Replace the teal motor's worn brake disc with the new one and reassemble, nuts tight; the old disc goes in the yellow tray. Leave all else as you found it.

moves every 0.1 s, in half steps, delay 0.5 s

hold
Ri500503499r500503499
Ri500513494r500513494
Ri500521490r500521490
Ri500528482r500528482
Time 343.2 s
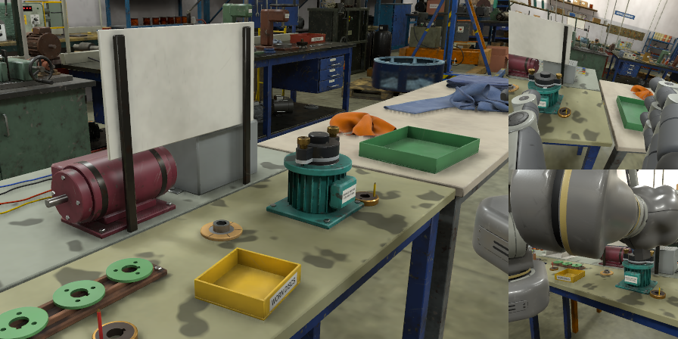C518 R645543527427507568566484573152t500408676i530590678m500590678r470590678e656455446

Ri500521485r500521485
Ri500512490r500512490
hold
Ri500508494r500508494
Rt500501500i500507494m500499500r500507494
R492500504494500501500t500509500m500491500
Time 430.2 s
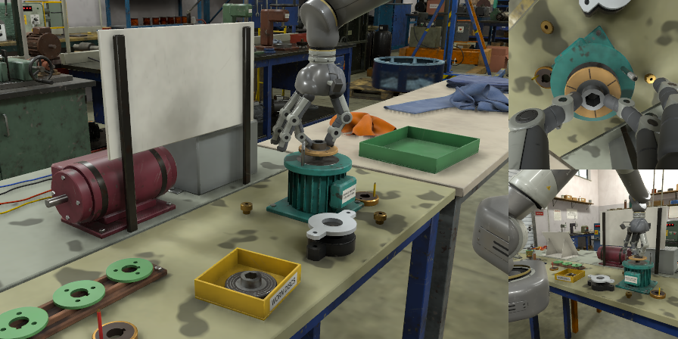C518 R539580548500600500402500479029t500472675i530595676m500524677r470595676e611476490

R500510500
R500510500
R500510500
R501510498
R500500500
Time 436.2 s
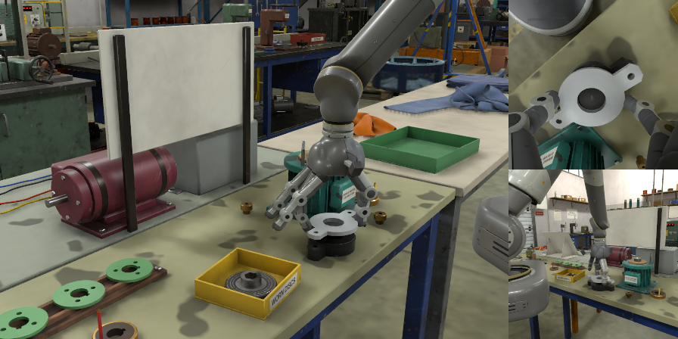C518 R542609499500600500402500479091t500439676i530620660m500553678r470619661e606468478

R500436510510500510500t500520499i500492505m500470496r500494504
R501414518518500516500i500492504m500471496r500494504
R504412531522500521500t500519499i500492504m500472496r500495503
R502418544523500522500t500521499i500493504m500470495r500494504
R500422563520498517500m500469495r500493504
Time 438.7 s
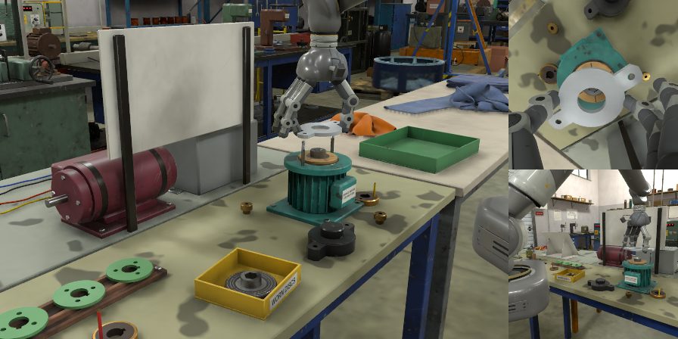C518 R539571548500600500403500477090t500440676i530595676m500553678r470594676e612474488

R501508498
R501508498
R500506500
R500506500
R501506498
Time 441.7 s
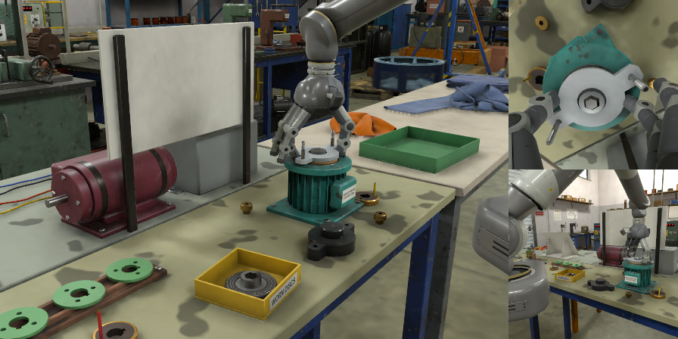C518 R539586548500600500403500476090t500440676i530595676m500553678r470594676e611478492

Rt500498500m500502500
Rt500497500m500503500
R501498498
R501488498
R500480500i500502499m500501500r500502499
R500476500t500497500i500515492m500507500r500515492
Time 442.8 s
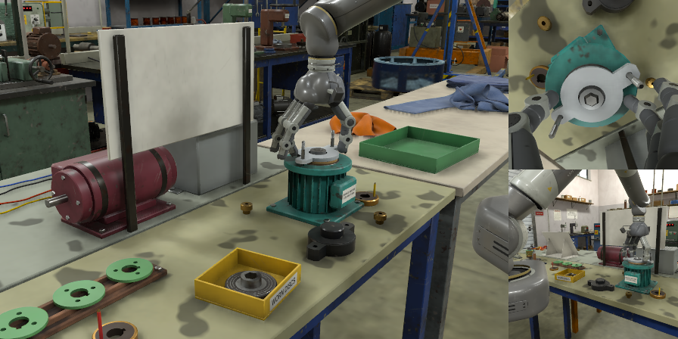C518 R539582548500600500403500475100t500436676i530598675m500558679r470597675e611477491

Rt500499499i500505495
Rr500503497
R500492500t500506500m500493500r500502498
R500476500t500512500m500489499
R502456497502500501500t500512500
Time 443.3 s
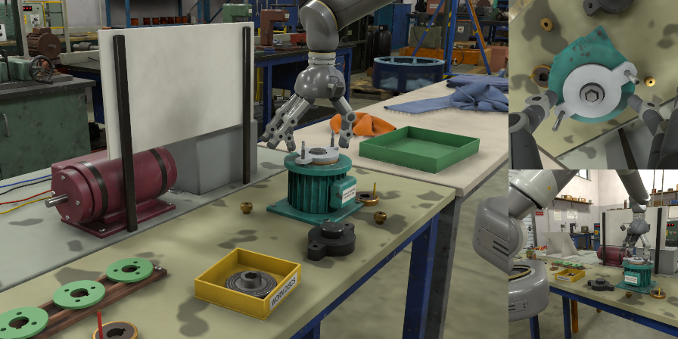C518 R539581548500600500403500475107t500434676i530623659m500564679r470622659e611476491

R503436492505500504500t500509500m500489500r500501500
R504438475508500509500t500505500m500488500
R503458452511500516500t500504500m500488500
R509490434516500519500t500506500m500490500
R511516423519502522500t500511500m500495500
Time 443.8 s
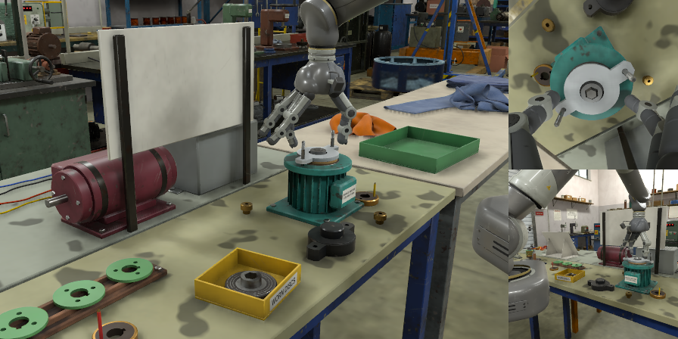C518 R539574548499600501403499475088t500443676i530619662m500554678r470624657e612474489

R509536419519502522500t500511500m500497500
R508550416518500516500t500506499i500504496m500489498r500498501
R507560418517502510500t500502500i500506495m500499500r500499500
R504566418515502504500t500506499i500505495m500492499
R505566424512502497500t500503500i500505496m500504501r500502499
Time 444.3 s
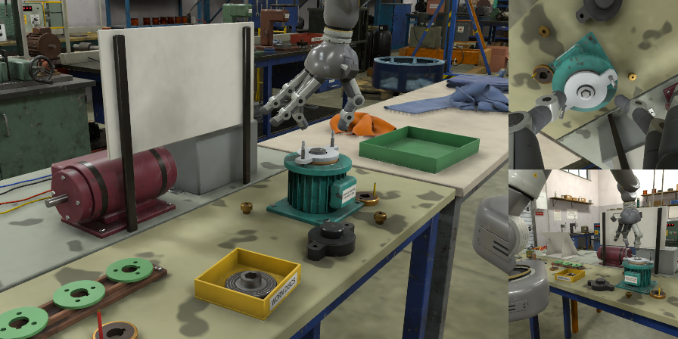C518 R540568534485598514404489475068t500450676i530619662m500541678r470625657e622460469

R503566432508502489500i500504496e466504499
R501564438503504482500
R500566447500504483500
R501564453501504486500i500505496
R500550467502502491500
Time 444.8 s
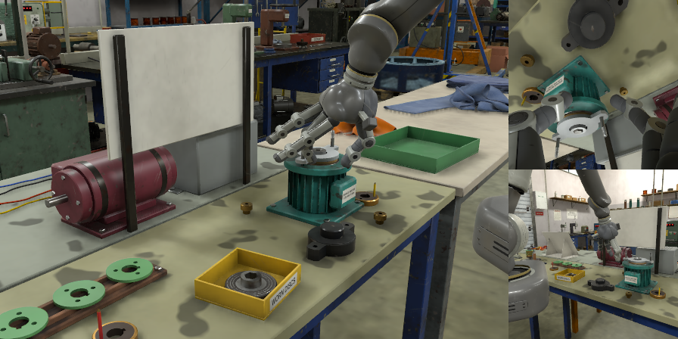C518 R542585512478593529404486474053t500458675i530621660m500534677r470624657e619455453

R500534483i500503497
R502516494501500498500
R501504498
hold
hold
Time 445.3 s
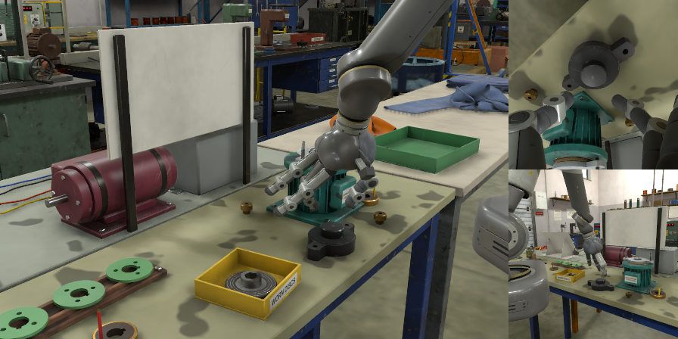C518 R542602499492594532403499477056t500459675i530624657m500539678r470625657e607459459

R500508500
R500518500
R500526500
R500530500
R501526498
R501520498
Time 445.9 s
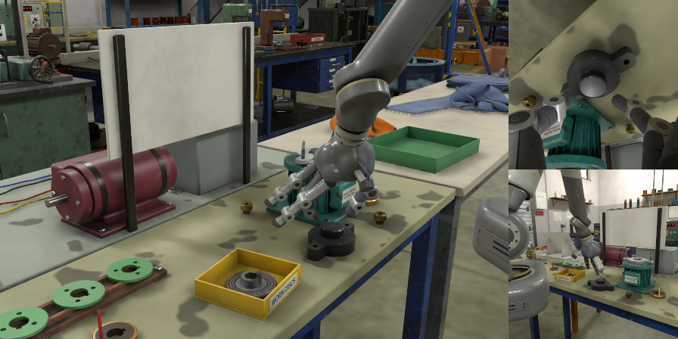C518 R542604498492594532403500477056t500459675i530625657m500539678r470625657e604460460

hold
hold
hold
Rt500504500m500496500
R500500500t500511500m500488500
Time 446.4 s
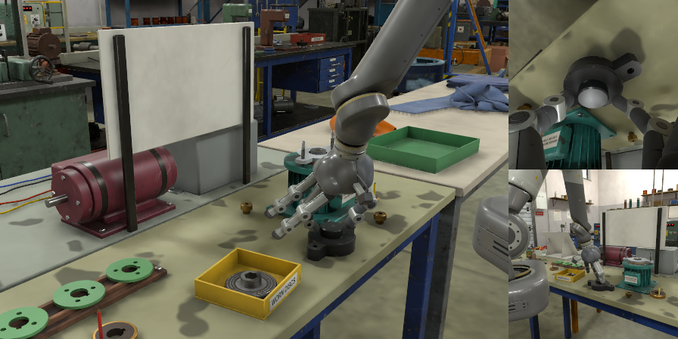C518 R542612498492594532403500477056t500459675i530625657m500539678r470625657e599463463

Rt500511500
Rt500511500m500489500
Rt500504499i500499501m500492498r500499501
Rt500516495i500494505m500473490r500496504
Rt500527490i500493506m500458481r500493506
Rt500530488i500493506m500454477r500491507
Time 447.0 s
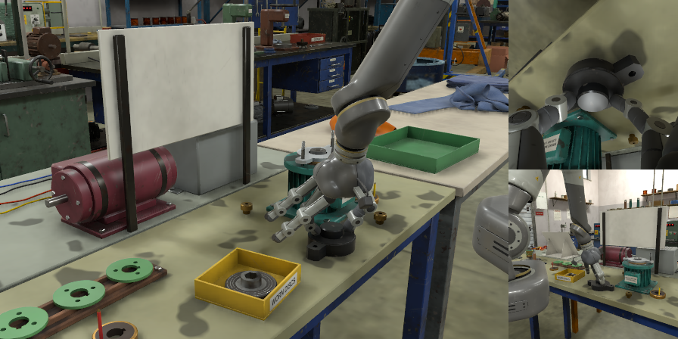C518 R542612498492594532403500477045t500465676i530625657m500533679r470625657e599463463

R500498500t500532488i500492506m500453477r500490508
R500486500i500492506r500493505
R500470500i500492506r500496502
R499448502i500492505r500498501
R500428503i500492505r500496502
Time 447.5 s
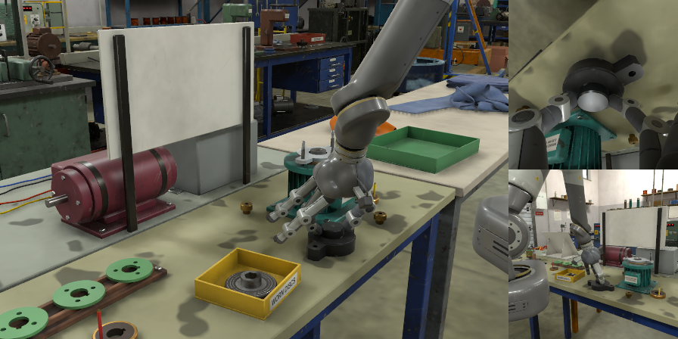C518 R542612498493594532403500477042t500466675i530619662m500531678r470617664e599463463

R500402507i500492505r500493504
R499388512i500492505
R498386519i500493504r500493504
R498392529
R496394542500502500500
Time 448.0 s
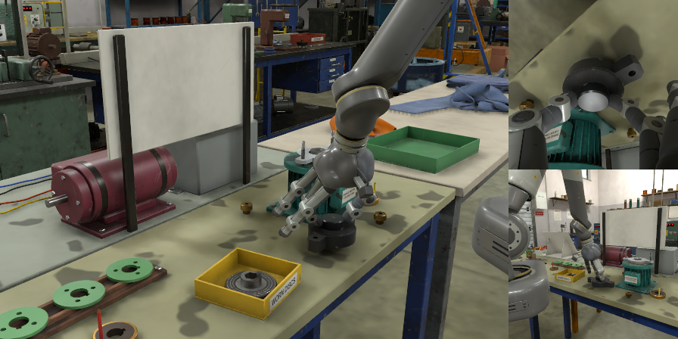C518 R542603498492594532403500477041t500466675i530607670m500531678r470608670e605460459

R496400552
R495408564
R495420576
R497436588
R496454595
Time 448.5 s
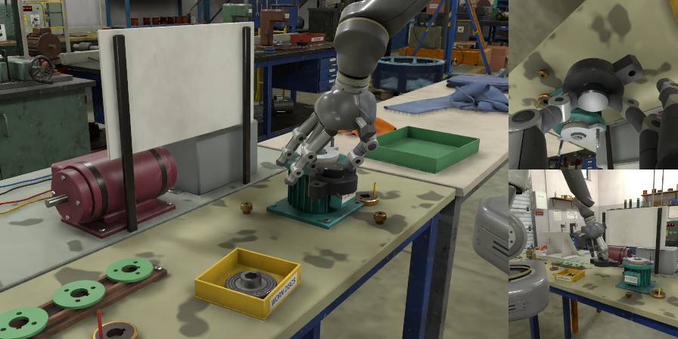C518 R542573506493595532403500477041t500466675i530599675m500531678r470600675e619453446

R494474598
R495490594
R497504580
R497512560
R498516536
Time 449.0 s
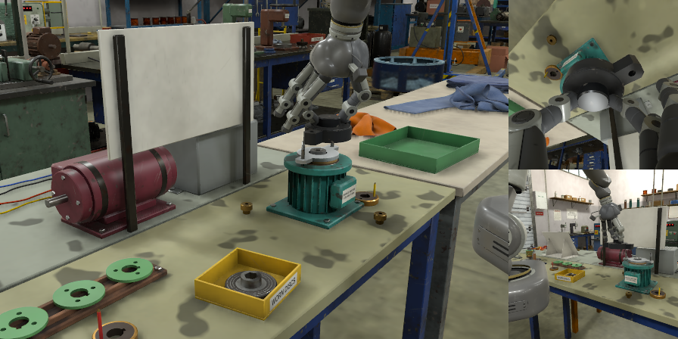C518 R541558527493595531403500477041t500466675i530598675m500531678r470599675e619454451

R498514516
R499502502
R501494496
hold
hold
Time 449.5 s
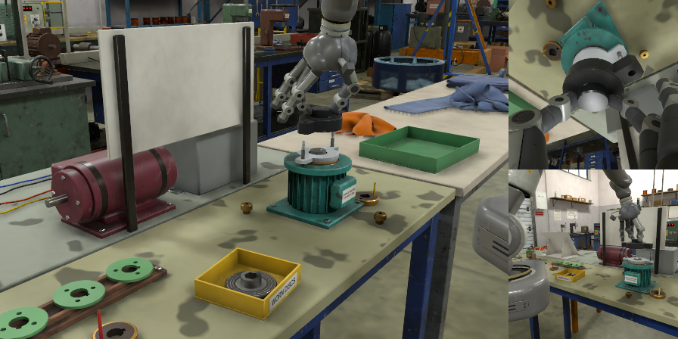C518 R540562547493595531403500478041t500466675i530598675m500531678r470599675e615460466

hold
hold
hold
hold
hold
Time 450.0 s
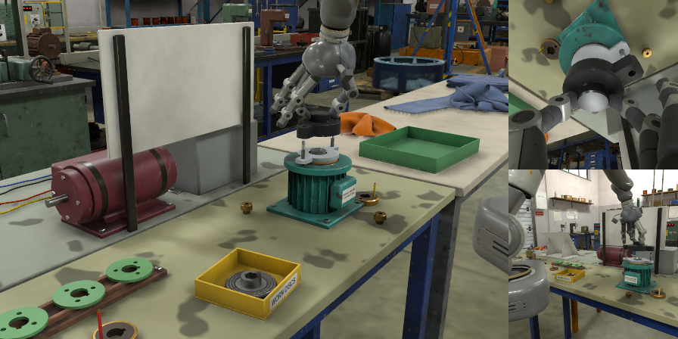C518 R539563547493594532403500477041t500466675i530598675m500531678r470599675e615460467

hold
R502494497
R502498497500502500500e504502505
R502500497
R502502497
R502502497
R501502496
R501502498
R501502498
R502502497
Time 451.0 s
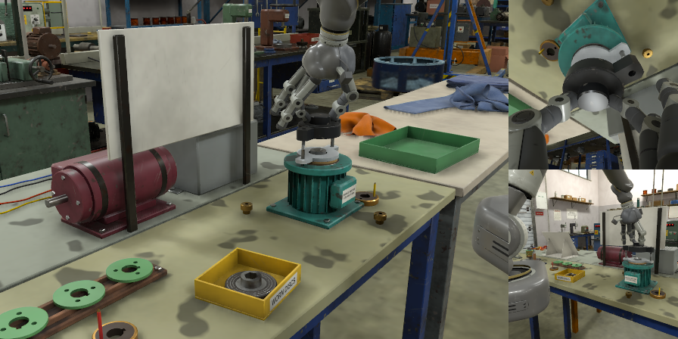C518 R540565547493595532402500478041t500466675i530598675m500531678r470599675e615461468

R502502497
R501502498
R500502497
R501500496
R501500496
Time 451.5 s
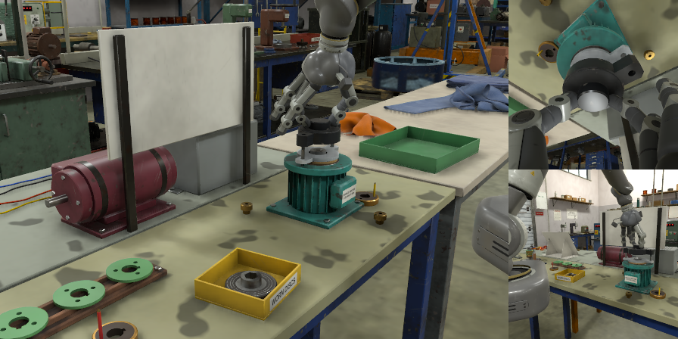C518 R540568547493595532402500478041t500466675i530598675m500531678r470599675e615461469

R502502497
R501502498
R501502498
R501502496
R502502497
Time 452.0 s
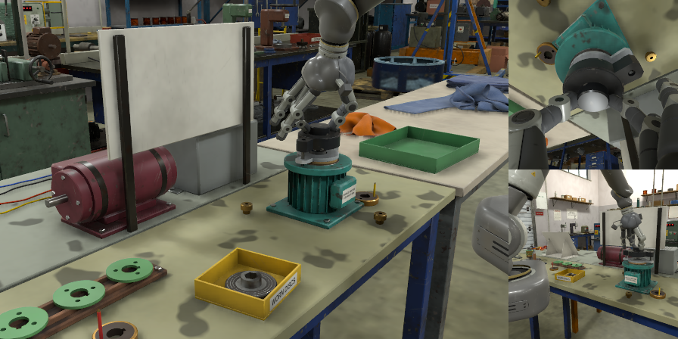C518 R539571547493595532402500478041t500466675i530598675m500531678r470599675e614462470

R502500497
R502502497
R502502497
R501502498
R501504496
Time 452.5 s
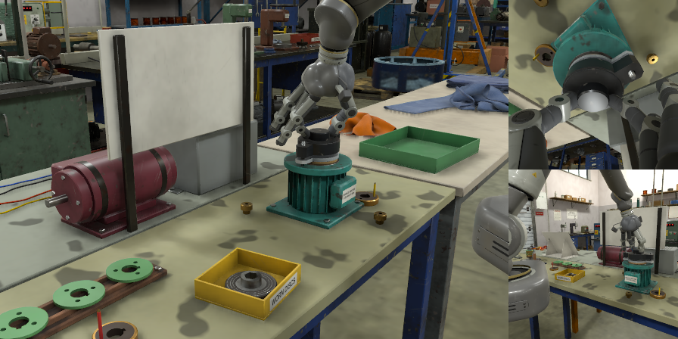C518 R540574547493595532402500478041t500466675i530598675m500531678r470599675e614463471

R502508497
R501492498500500500500
hold
hold
hold
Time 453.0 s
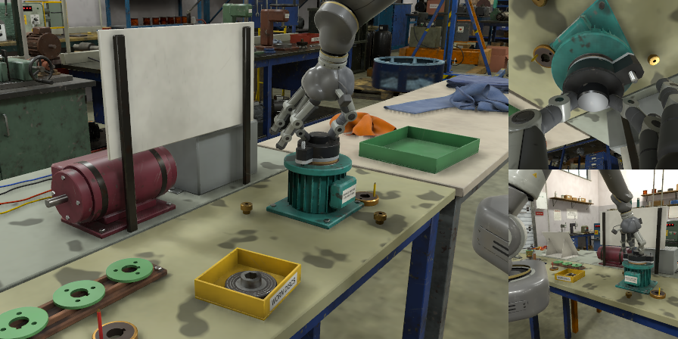C518 R539576547493594532402500478041t500466675i530598675m500531678r470599675e613463472

hold
hold
R502492497t500528490i500499500m500457481r500499500
R501498498t500513497m500479494
R501498498500498500500t500499500i500501500m500500501r500501500
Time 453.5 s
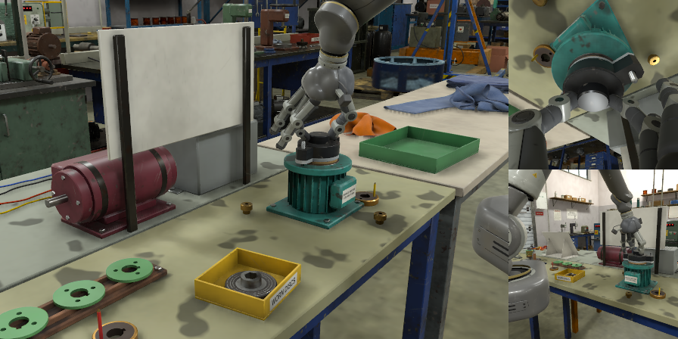C518 R540576547493594532402500478041t500466675i530598675m500531678r470599675e613463472

Rt500498500i500501500m500501500r500501500
Rt500497500m500503500
R501498498t500497500m500503499
R501488498t500494500i500509494m500506499r500509494
R501478498t500495500i500517489r500517489
R500474500t500497500i500520487r500519487
R498476499i500516489m500501500r500515489
R498484499i500511492r500510492
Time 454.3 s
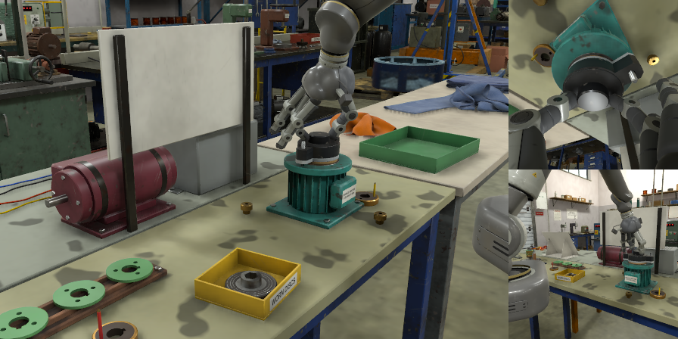C518 R540575547492594532403500477048t500463676i530599675m500535679r470600675e613463472

Ri500506495r500507494
hold
hold
Ri500501499
hold
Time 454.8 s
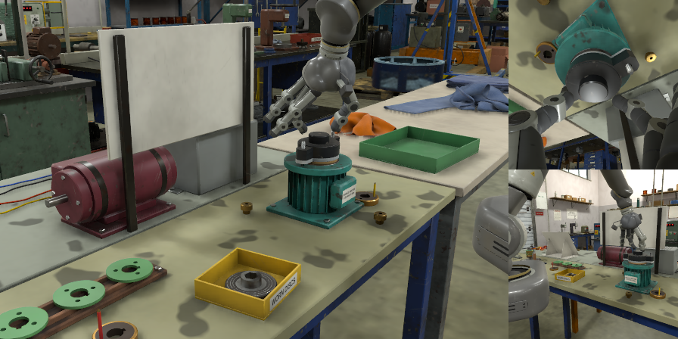C518 R539569547492594532403500477057t500459676i530621661m500539678r470620661e615461469

R502502501
hold
hold
hold
R504486498500498500500t500508500m500492500
R512472494500496500500t500503500m500495500
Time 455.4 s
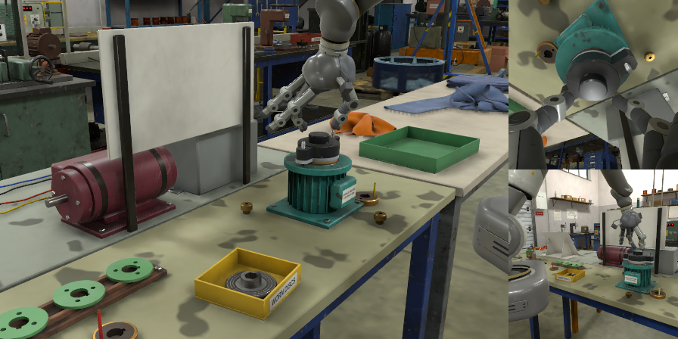C518 R540570547493594532403500477057t500459676i530624657m500539678r470624657e615461470

R536476479502488501500t500513497i500496503m500481495r500495504
R561490466502482504500t500505500i500500499m500496500r500501500
R577512458504476508500i500501499m500497501
R580536457504470505500t500503500i500502499m500497501r500502499
R573554460498466499500t500515496i500497503m500477493r500495505
R566566465493466492500t500504500i500499501m500494499r500499501
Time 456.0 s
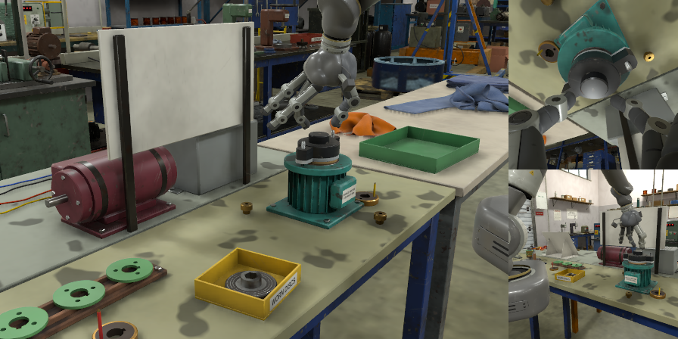C518 R541566546491594532403500474048t500463676i530624657m500534678r470624657e618459465

R557574471490466487500t500498501i500501499m500506502r500501499
R549580475486466482500
R537582481481470478500
R525582486478472476500
R518580493478476476500
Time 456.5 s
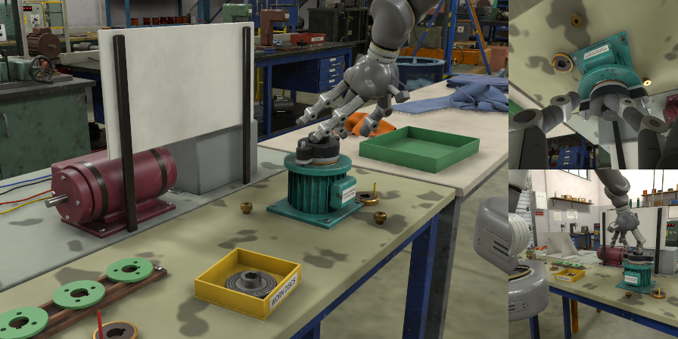C518 R561575534481594530414498449020t500474674i530623659m500517674r470622659e628454453

R511576496480482480500
R505560496487488488500
R501540498494492495500
R500518500
hold
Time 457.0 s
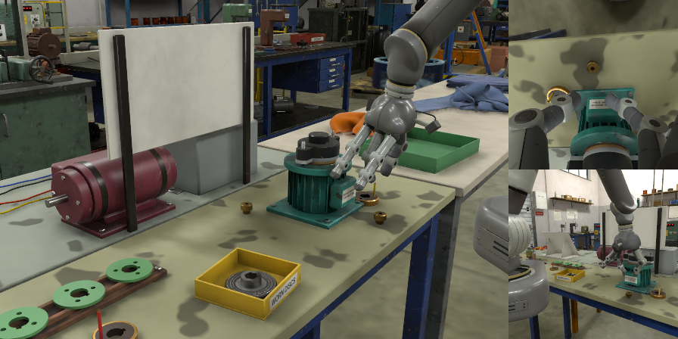C518 R573599528494600507435501424036t500469676i530625657m500528678r470625657e628462474

hold
hold
R500508500
R500518500
R499526502
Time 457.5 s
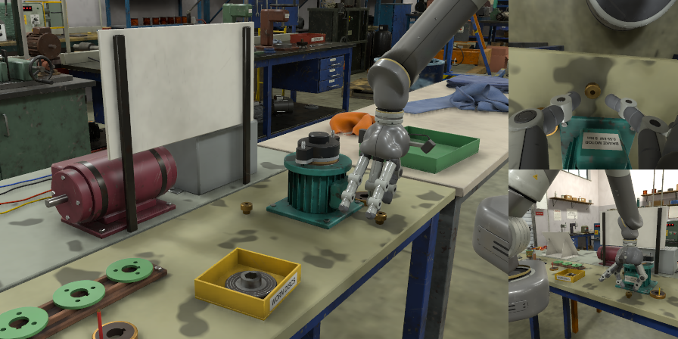C518 R574609527500600500440500420036t500469676i530625657m500528678r470625657e626468484

R500530503
R500526500
R500518500
R501510498
hold
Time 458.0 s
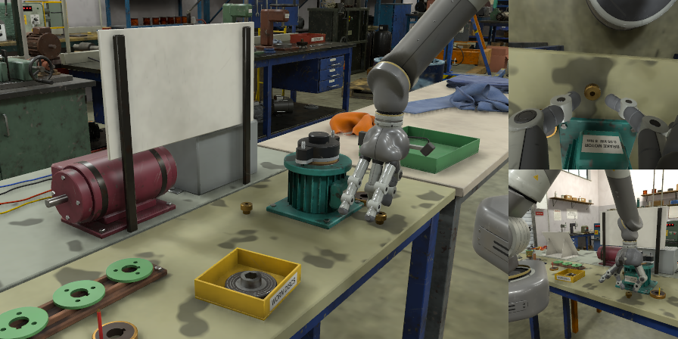C518 R573613528500600500440500420036t500469676i530625657m500528678r470625657e625470486

hold
hold
Rt500504500m500495500
hold
Rt500504500m500495500
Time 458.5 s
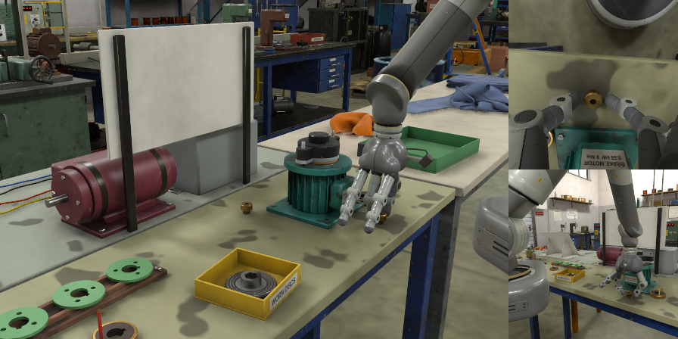C518 R574617528500600500440500420036t500469676i530625657m500528678r470625657e623472488

Rt500504500m500496500
Rt500502500m500496499r500499500
Rt500512496i500495504m500481493r500495504
Rt500520492i500493506m500469485r500493506
Rt500521492i500493506m500469486r500492506
R500490500t500519493i500492506m500472488r500492506
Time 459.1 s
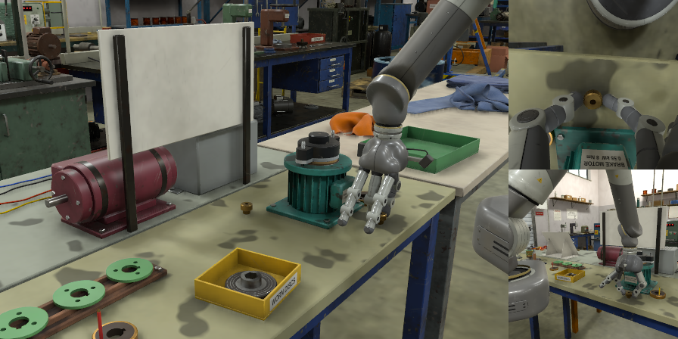C518 R574617528499600500440500420027t500473676i530625657m500523678r470625657e623472488

R500474500500502500500t500517494i500492506m500474489r500492506
R497452500505504504500i500492506m500475489r500492505
R493430500513508510500t500515495i500492505m500476491r500492505
R486416499518512516500i500492505m500477491r500492505
R478412499523514520500t500514495i500492505m500478491r500492505
R469414502522516521500t500513496i500492505m500479492r500492505
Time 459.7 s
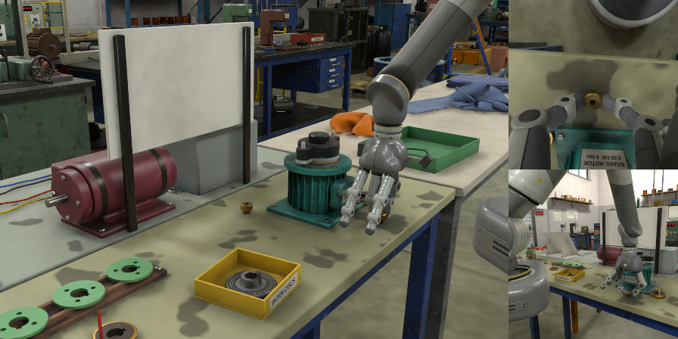C518 R573614528499600500439500420022t500475675i530615665m500520677r470614665e624471487

R455414503516518519500t500512496i500492504m500480492r500491504
R445416506508518513500i500496502r500493503
R437420510500518507500t500512496i500497501m500481493r500495502
R429426514492520501500i500497501m500482493
R421432515484520495500t500511496
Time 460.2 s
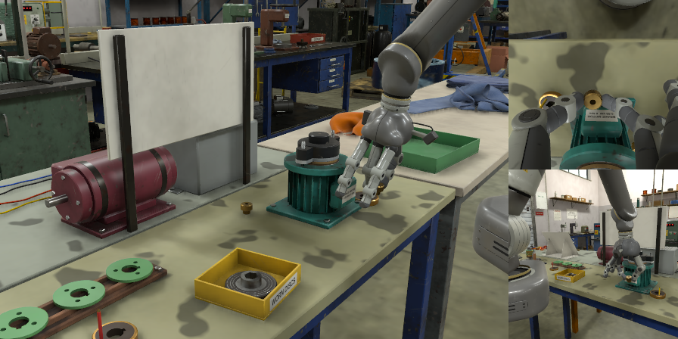C518 R568592528486597519430503429022t500475675i530603673m500521678r470602673e628457464

R417444517478516489500i500497501
R418456519475514484500
R422472517476512482500
R429492514481510486500
R444510511487508490500
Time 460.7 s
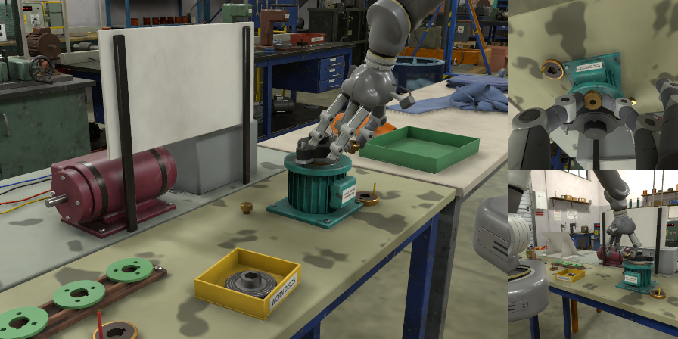C518 R550571531485597519418498443022t500475675i530596676m500521678r470595676e624456460

R472524507
R492526501500502500500
hold
hold
hold
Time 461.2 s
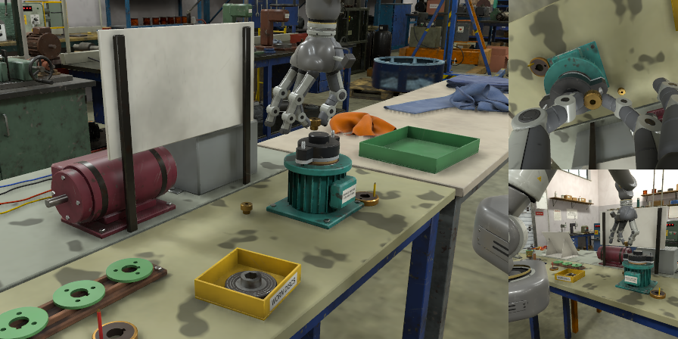C518 R531564535499600501412500452022t500475675i530594676m500521678r470595676e609469481

R502500501
R500504500
R500508500
R500508500
R500510500
